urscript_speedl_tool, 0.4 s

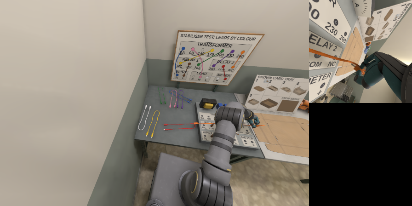R 686 635 319, 46 59 -66, 82 1 58, 0, tips 15 32 90, 15 51 91, 5 38 52. Base. Camera 764, 0 77 64, 100 0 0

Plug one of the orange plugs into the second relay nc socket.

speedl(in_tool([0.061, 0.014, 0.053, 0.03, -0.01, 0.01]), a=5)
rq_move(255)
set_thumb([0.001, -0.007, 0.005])
set_index([0.000, 0.006, 0.007])
set_middle([0.000, 0.000, 0.000])
set_base([0.000, 0.000, 0.000])
